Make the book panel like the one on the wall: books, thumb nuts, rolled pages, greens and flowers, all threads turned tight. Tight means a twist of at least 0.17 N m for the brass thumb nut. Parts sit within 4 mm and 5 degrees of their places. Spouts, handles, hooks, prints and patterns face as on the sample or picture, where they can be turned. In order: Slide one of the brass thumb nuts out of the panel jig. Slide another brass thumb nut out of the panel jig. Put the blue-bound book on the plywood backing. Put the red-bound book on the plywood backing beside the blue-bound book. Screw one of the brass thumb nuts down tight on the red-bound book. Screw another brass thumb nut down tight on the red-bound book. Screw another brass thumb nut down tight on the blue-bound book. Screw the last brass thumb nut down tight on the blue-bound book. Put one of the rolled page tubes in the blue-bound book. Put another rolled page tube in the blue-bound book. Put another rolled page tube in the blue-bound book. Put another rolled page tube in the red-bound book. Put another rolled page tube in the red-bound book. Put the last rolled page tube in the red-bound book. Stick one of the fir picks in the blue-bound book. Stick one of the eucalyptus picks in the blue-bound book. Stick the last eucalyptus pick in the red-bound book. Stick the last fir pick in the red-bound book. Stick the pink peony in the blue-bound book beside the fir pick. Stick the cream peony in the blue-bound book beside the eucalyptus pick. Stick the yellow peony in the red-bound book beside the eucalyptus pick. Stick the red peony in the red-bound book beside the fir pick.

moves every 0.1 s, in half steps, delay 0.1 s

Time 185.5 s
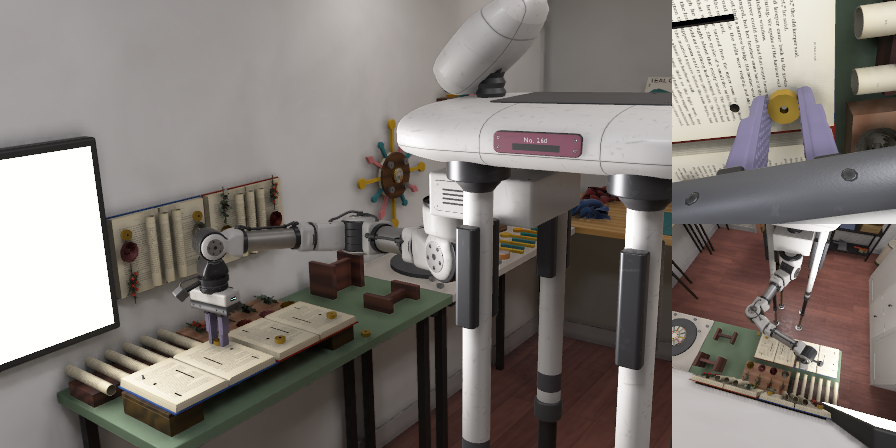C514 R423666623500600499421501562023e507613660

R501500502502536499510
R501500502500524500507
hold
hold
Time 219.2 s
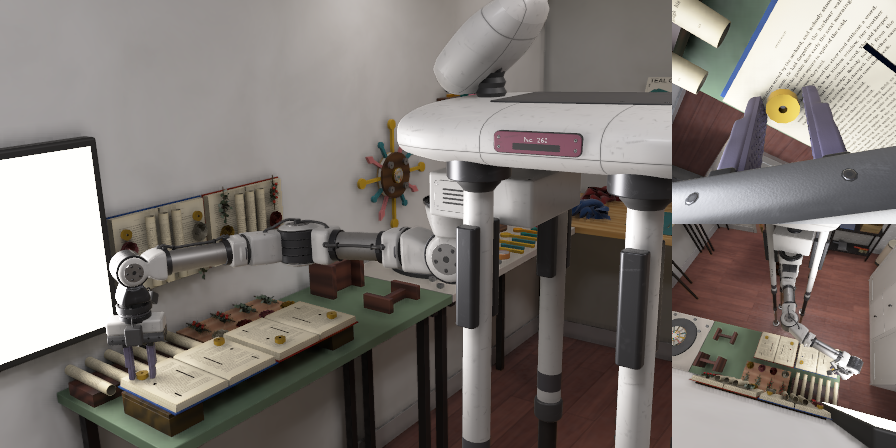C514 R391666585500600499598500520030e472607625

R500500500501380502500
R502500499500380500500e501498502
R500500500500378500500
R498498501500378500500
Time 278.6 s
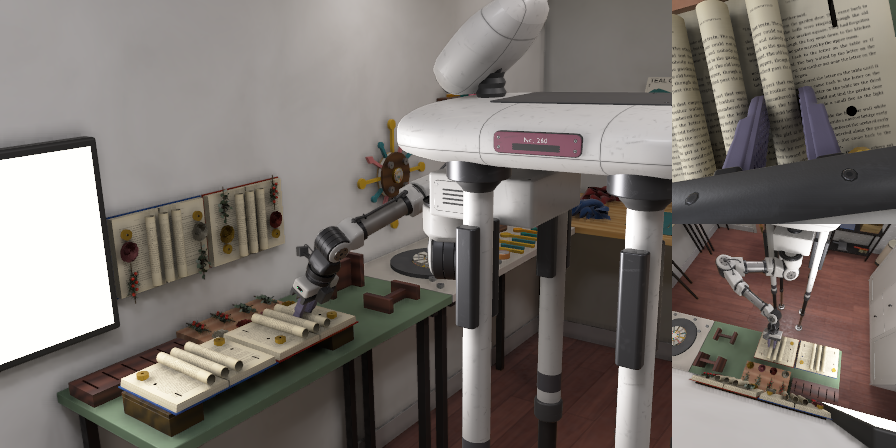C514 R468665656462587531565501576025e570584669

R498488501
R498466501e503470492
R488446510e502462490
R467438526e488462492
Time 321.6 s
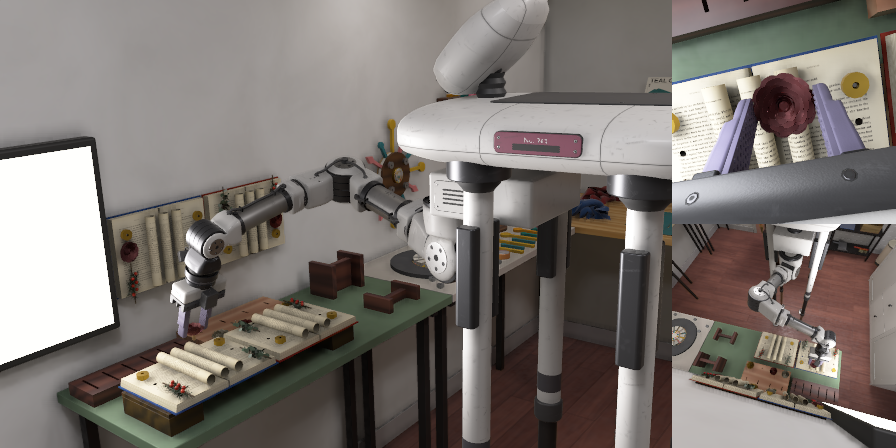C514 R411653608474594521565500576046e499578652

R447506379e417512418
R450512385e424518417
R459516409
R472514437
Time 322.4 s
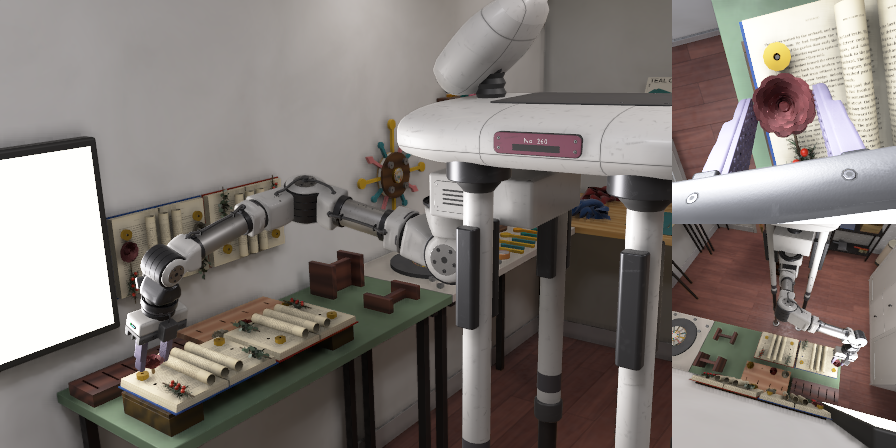C514 R398656579474594522565500576046e477584629

R500516500
R500530500
R500536500
R500526500
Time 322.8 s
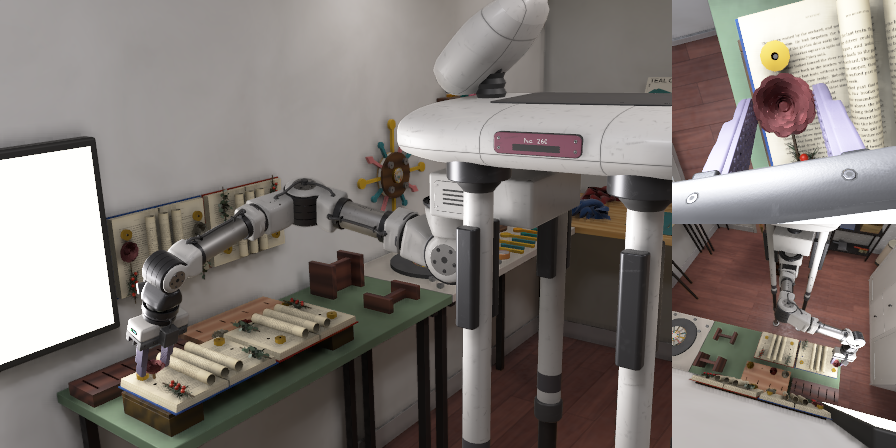C514 R398660579474594521564500576046e476586629

R500522500e497504497
R500522500
R500520500
R500520500
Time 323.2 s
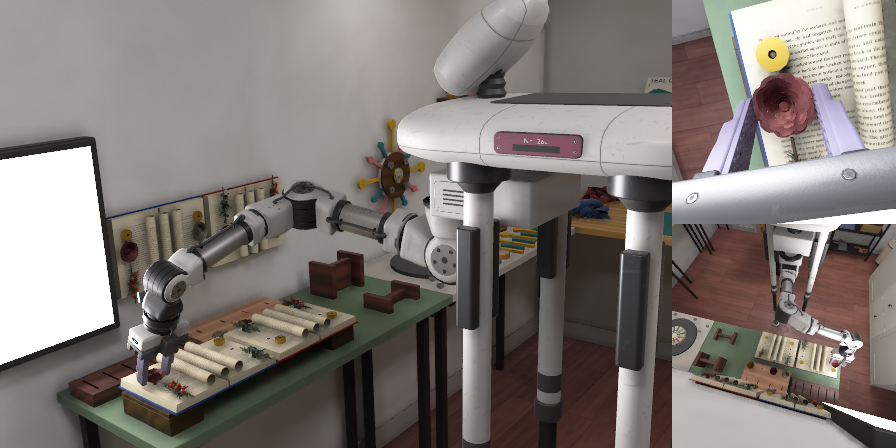C514 R398664579474594521564500576046e476587629

R500514500
hold
hold
R498506501499500498504
hold
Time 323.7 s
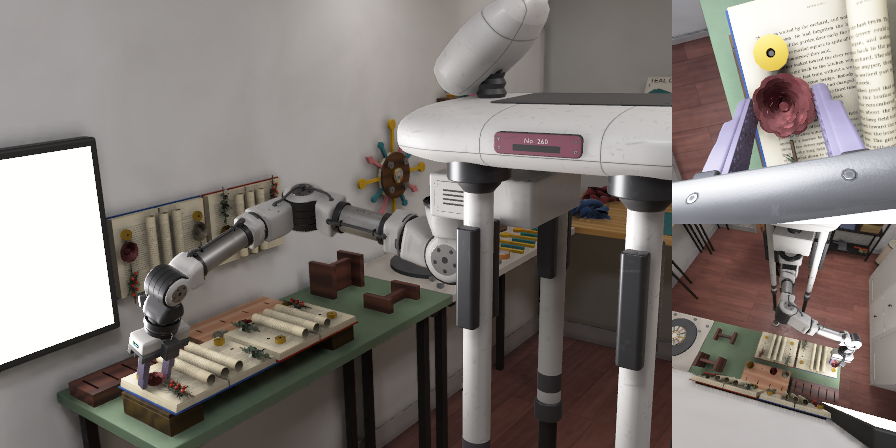C514 R398666579474594521564500576046e476588629

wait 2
R501502502
hold
R500488500
R500464500
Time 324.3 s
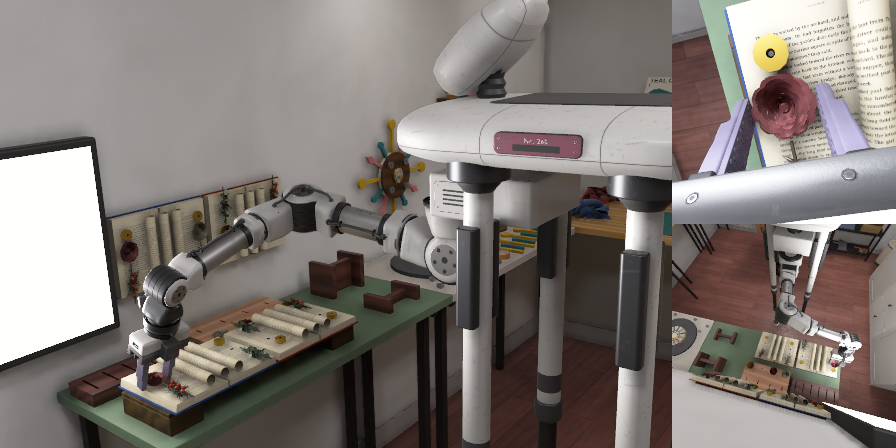C514 R398666579475594521564500577049e476588629

R486442514
R464436538e506474500
R464454572500500500504e516480518
R493478603e537486550
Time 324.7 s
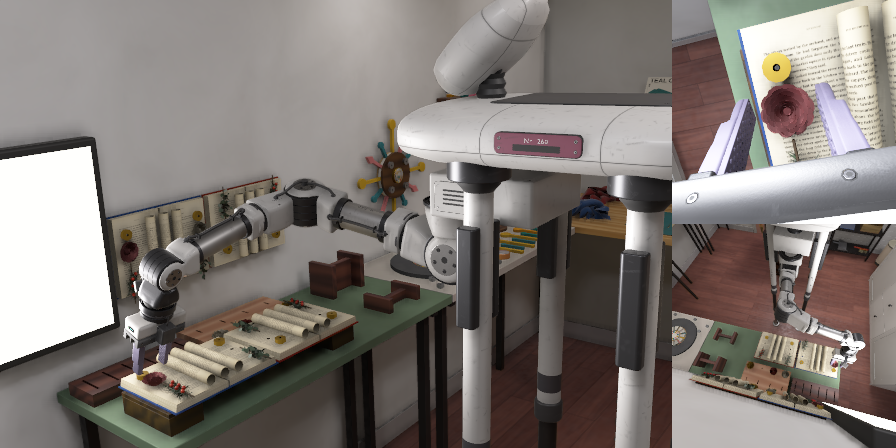C514 R395657582475594521565500576050e477585629

R528500626e560494580
R548510633e575494588
R553514631e579496583
R555516629e583496576
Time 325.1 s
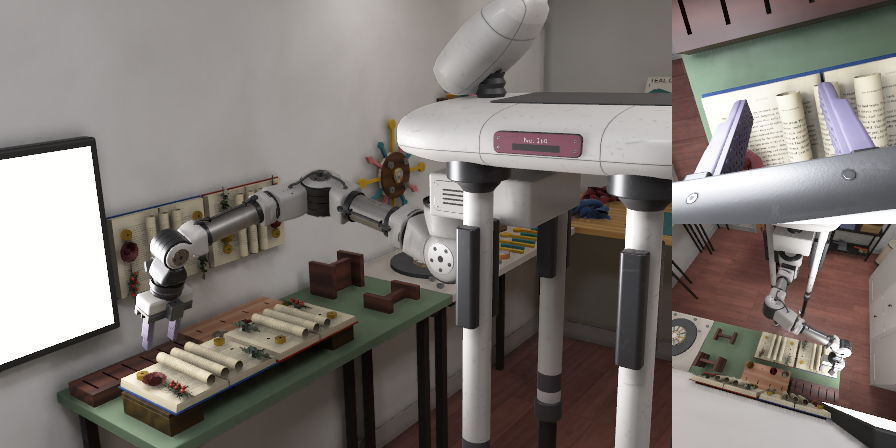C514 R398655605474594521564501577054e487583642

R555514629
R555512629
R554512628e584504555
R551514625e580500545
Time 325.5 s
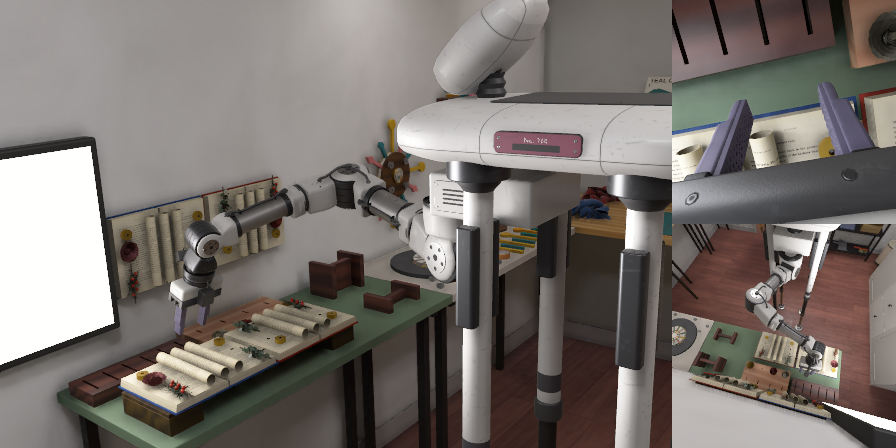C514 R409658630474594521564501577054e504583657

R547512610
R536510582
R522504550
R509502523
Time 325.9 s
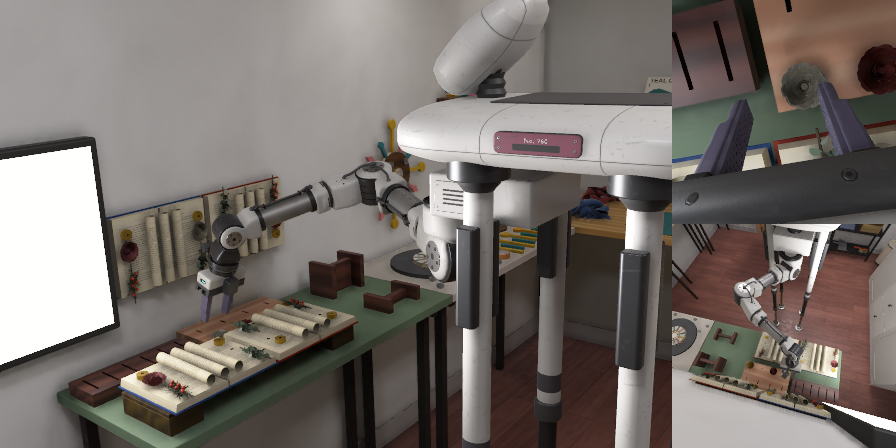C514 R418660652474594520564501576054e518584664

hold
hold
hold
R499522498
R499544498
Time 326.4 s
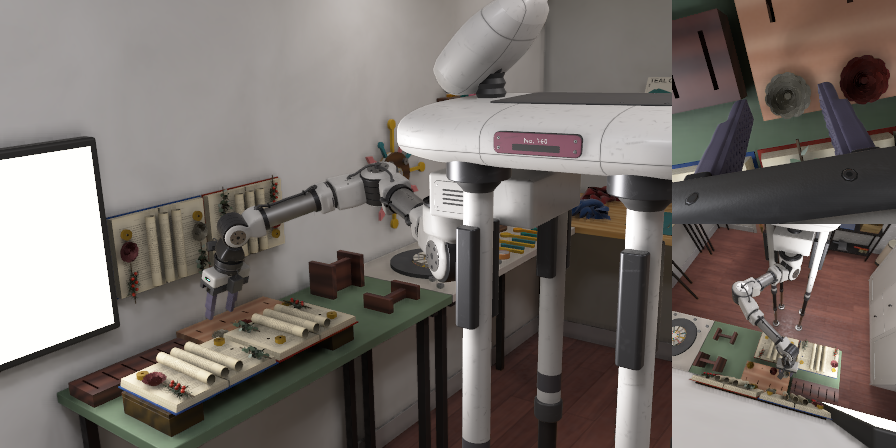C514 R419660655474594520564501576054e520585665

R499558498e490522501
R500554500
R500546500
R500540500501500502497
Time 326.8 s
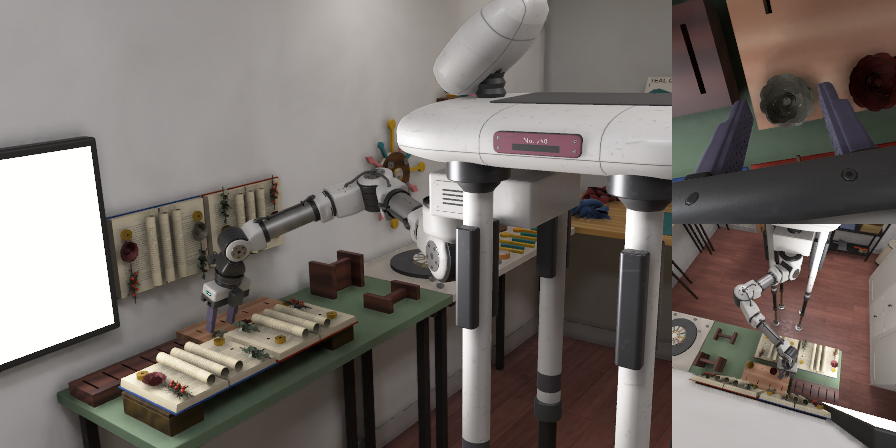C514 R419670655474594521564501576054e518589665

R500524500
hold
hold
R500500500499500498497
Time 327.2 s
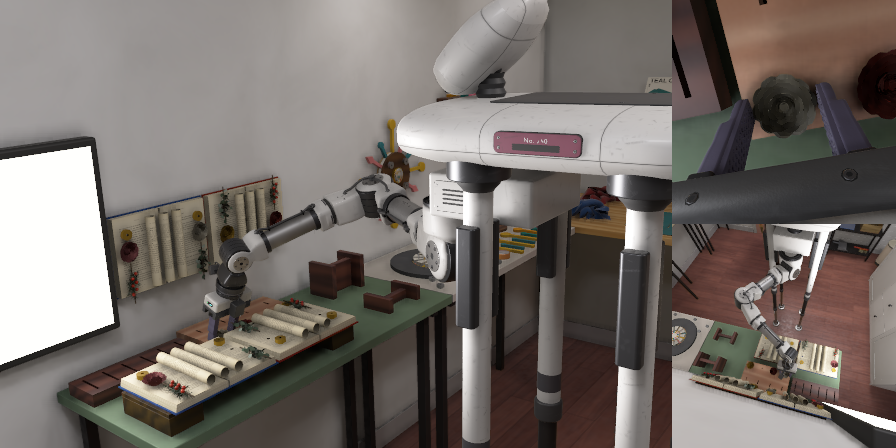C514 R419675655473594521564501577051e518592666

hold
R499500498500500500497
hold
R500498500500500500497
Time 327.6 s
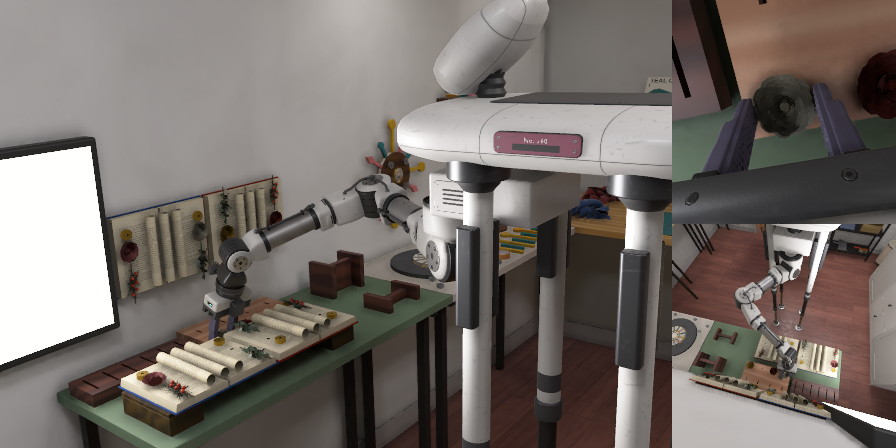C514 R419675655474594521564501576046e518592666

R500486500
R500468500
R500446500
R500432497e510460497
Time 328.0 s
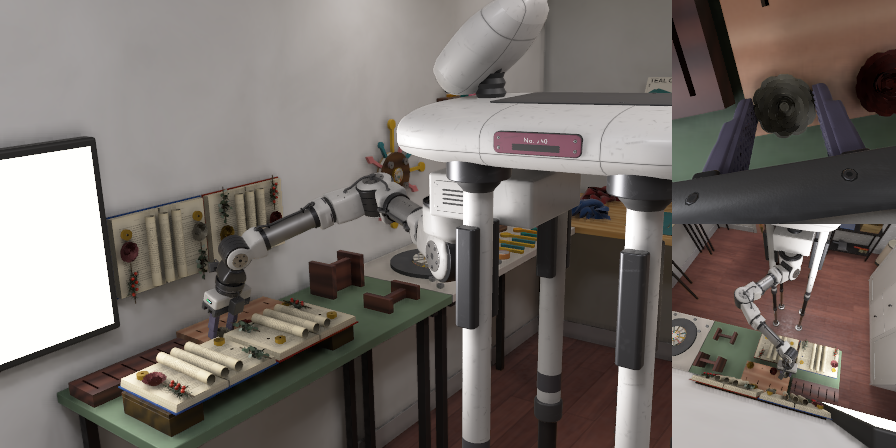C514 R419671655474594521564501576046e519589666

R507424478e510450494
R517426452
R530450414
R537480387e491468487
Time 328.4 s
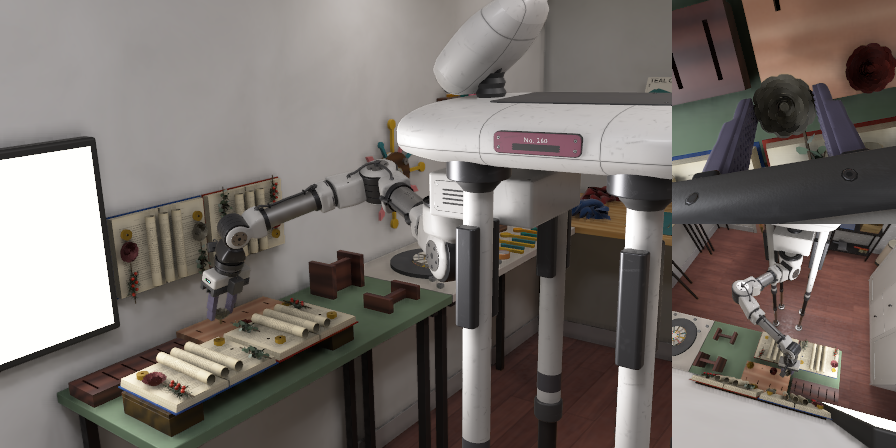C514 R420658650474594521565501576046e520582665

R540500371e480474483
R538502375e474478482
R532502399
R524500430
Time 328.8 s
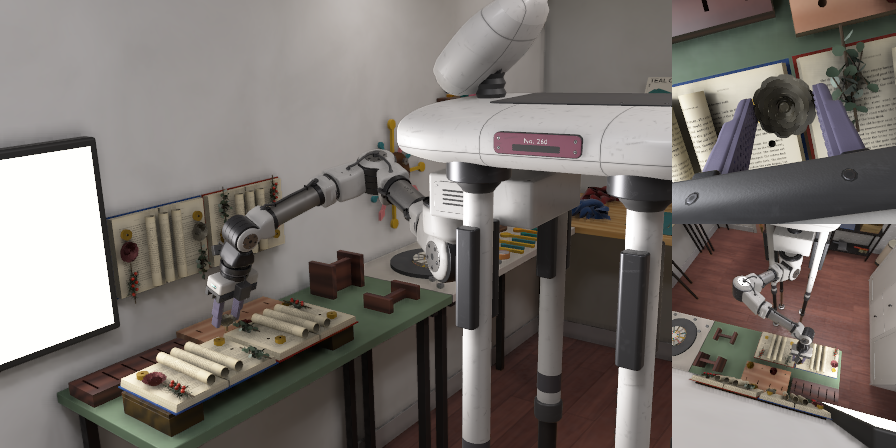C514 R428655627474594521565501576046e518576662

R513502463
hold
hold
hold
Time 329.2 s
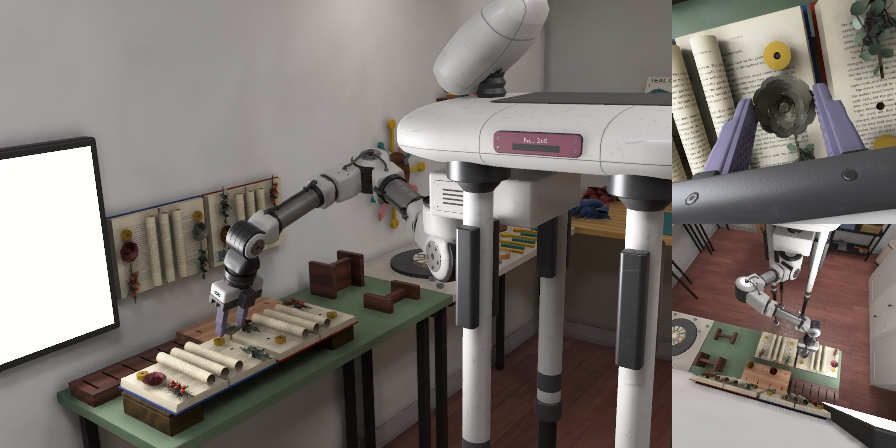C514 R431656617474594521565501576046e515576660

hold
R500514500
R498530501
R498536501
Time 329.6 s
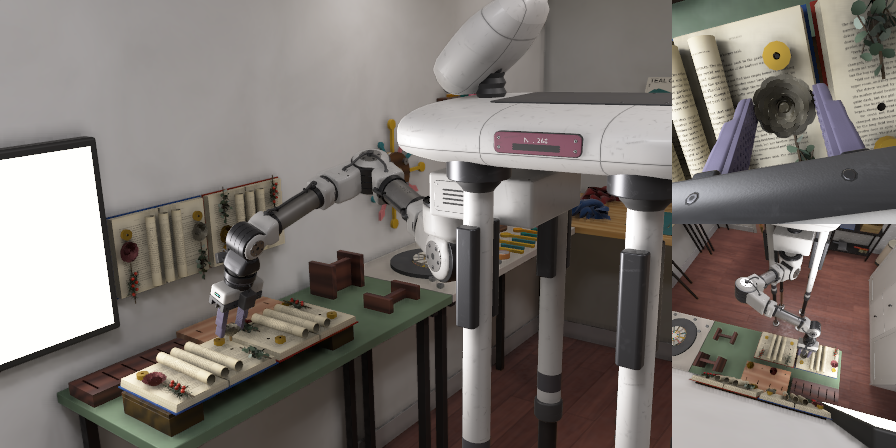C514 R431658618474594521565501576046e514577661

R500530500
R502522499
R502520499e492506497
R500520500e492506497
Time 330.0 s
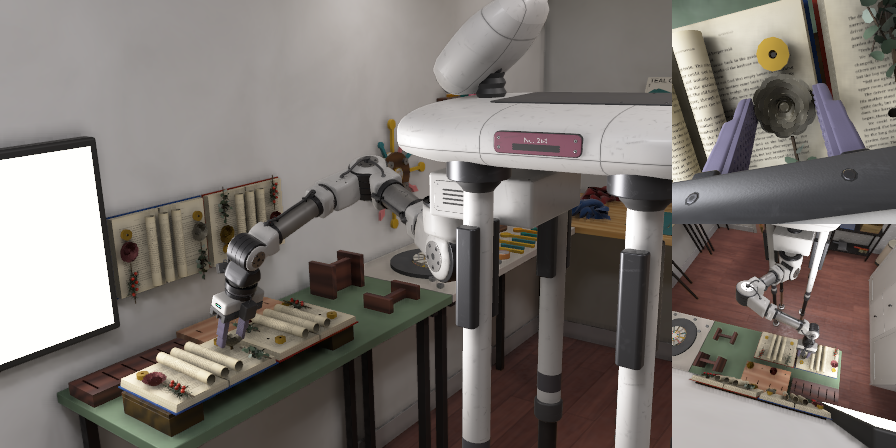C514 R431663618474594521565501576046e513580661

R500520500e493506498
R500514500
hold
hold
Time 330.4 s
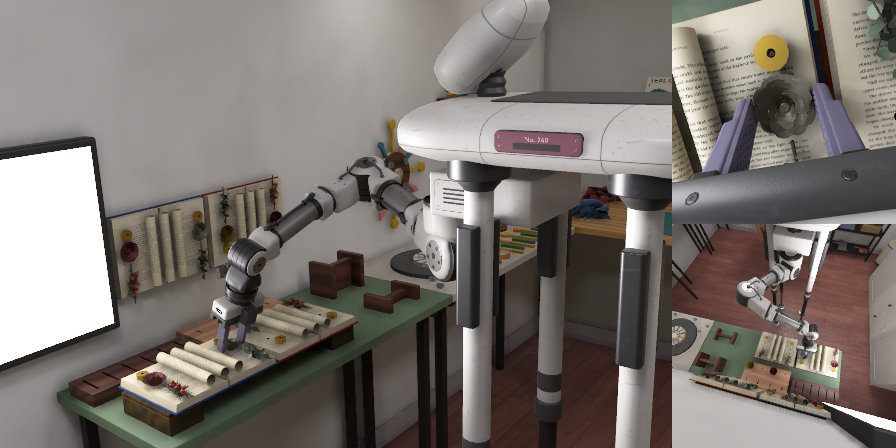C514 R431665617474594521564501576046e512580661

R500508500500502500504
hold
R500508500499500498500
hold
hold
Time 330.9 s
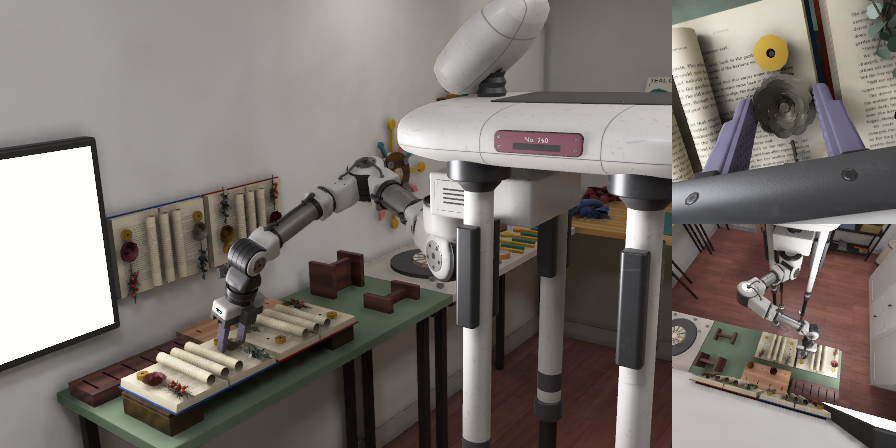C514 R431665617474594521565501576049e512580661

hold
R500498500
R500478500
R495454504
R478438521
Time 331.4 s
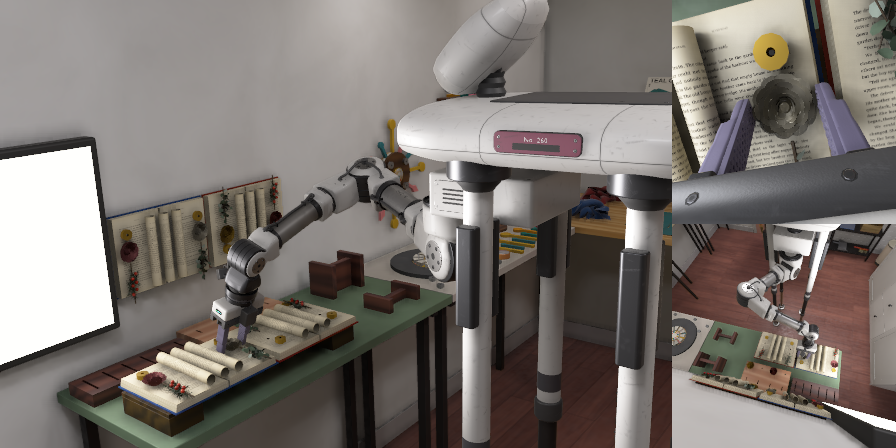C514 R431665617475595520565501576050e513580661

R464442544500500500504
R475462579e528488508
R506484605e559494523
R533500622e583500532
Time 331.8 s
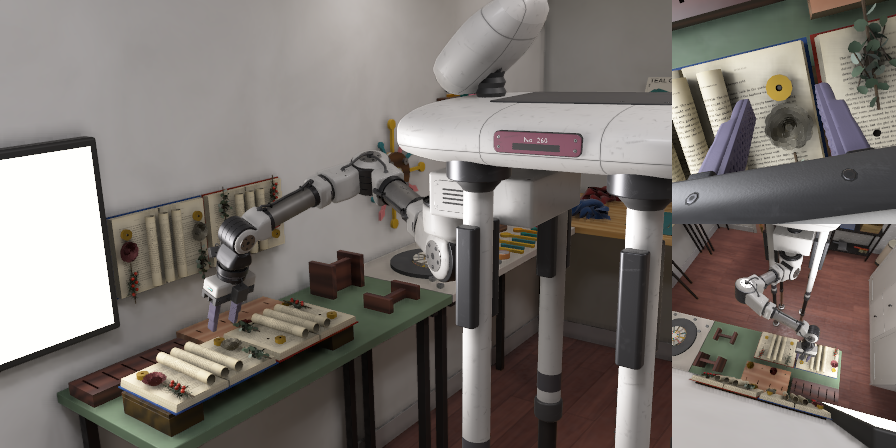C514 R426654625475595521565501576050e516577661

R548508622e590506531
R554512622e590510528
R557512622e588512523
R555512624e584512518
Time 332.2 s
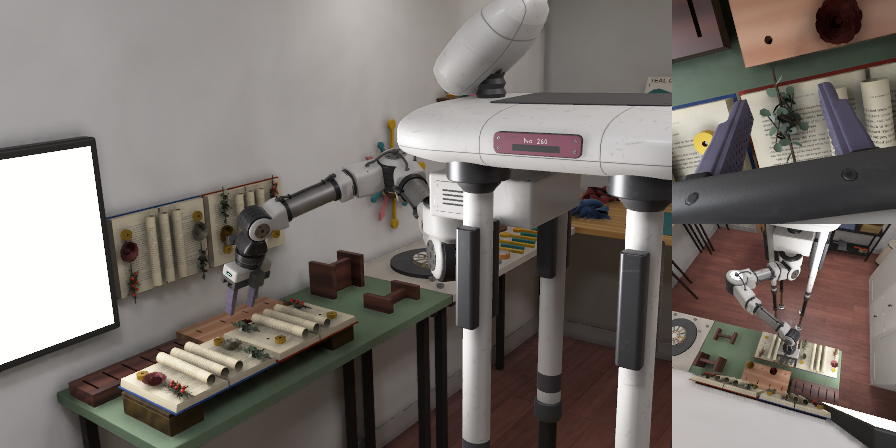C514 R434655650474594520565501576054e533577667

R556514621e577516513
R556512621e572516510
R556512621e566518507
R554510619e556520504
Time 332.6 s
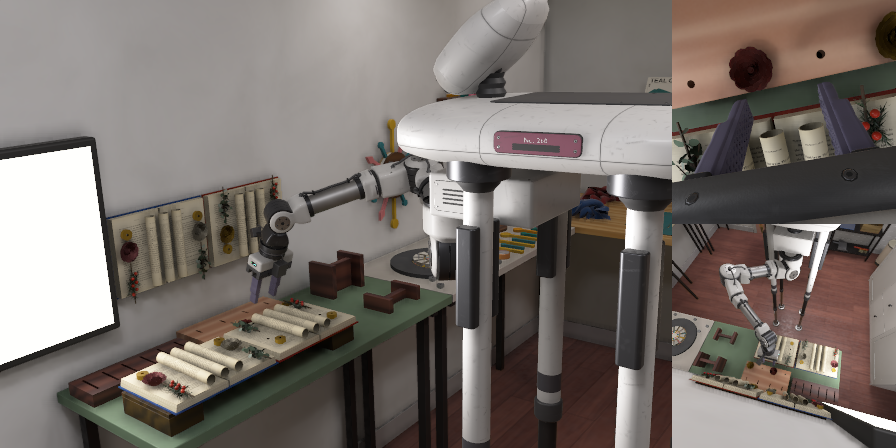C514 R447658677474594520565501576054e552581670

R549510610e548522504
R540508587e534518503
R529506562
R514502532
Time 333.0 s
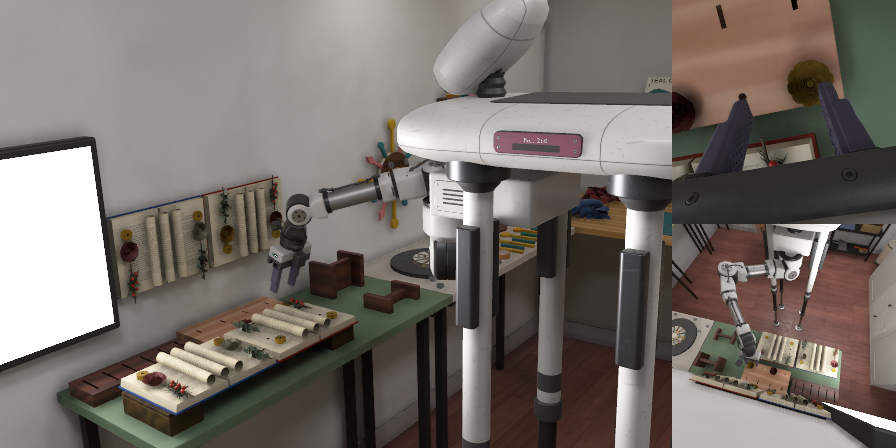C514 R455659696474594521565502576054e558584671

R505500512
hold
hold
hold
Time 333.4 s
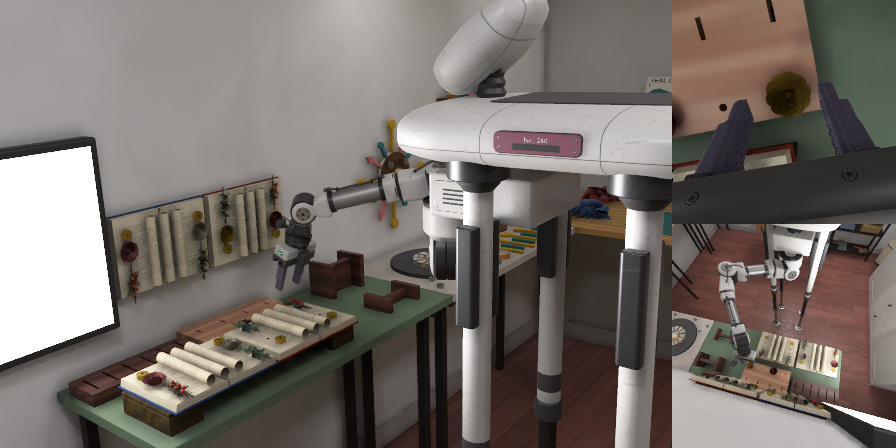C514 R457660700474594521565501576054e560586671

R500524500
R500546500
R500558500
R497552500e493520504
R499548498
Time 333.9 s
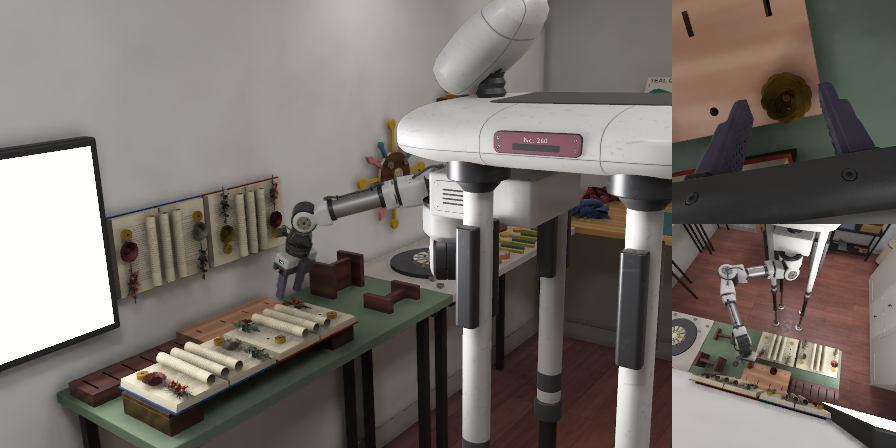C514 R457667700474594521565501576054e559590672

R500540500501498502497
R501526502
R501510502500500500500
hold
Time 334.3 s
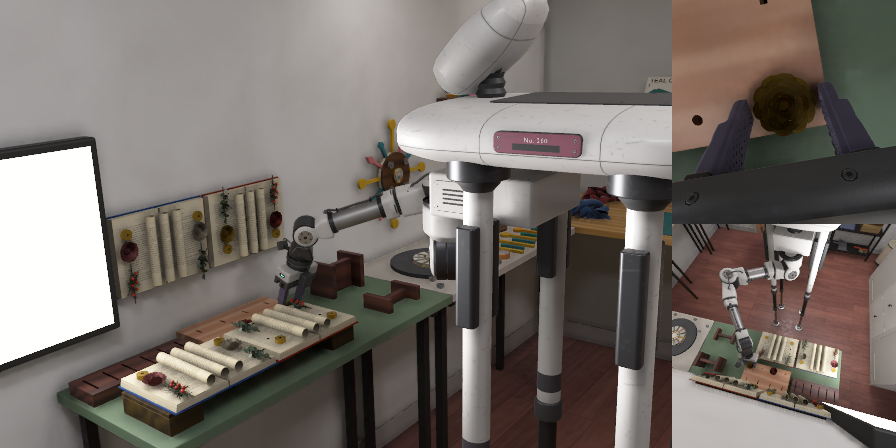C514 R457675700473594521564501577052e559593672

R500498500500500500497
hold
R500500500500500500497
hold
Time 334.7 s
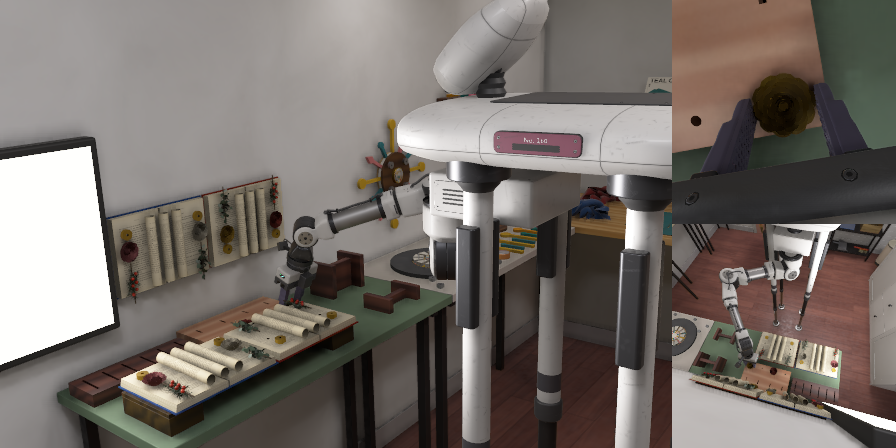C514 R457675700473594521564501577048e559593672

R500498500500500500497
R500486500
R500470500
R500452500
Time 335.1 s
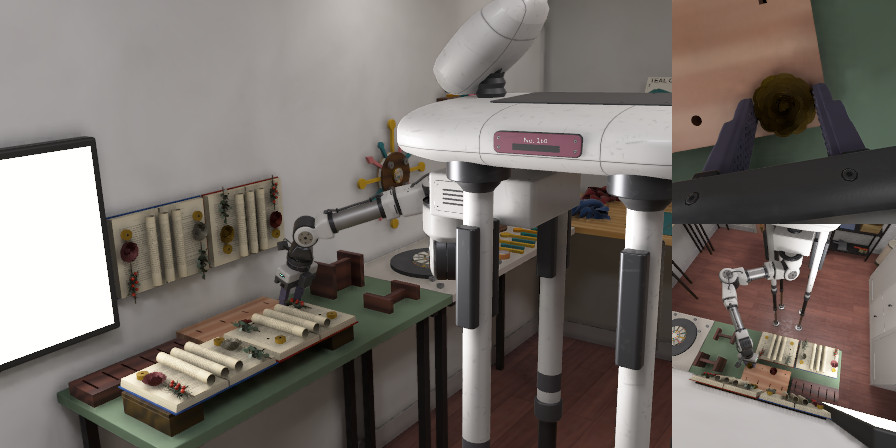C514 R457674700473594521564501577046e559593672

R499440498e503466495
R499422493e503454492
R497414481e507448489
R495430441e504452489
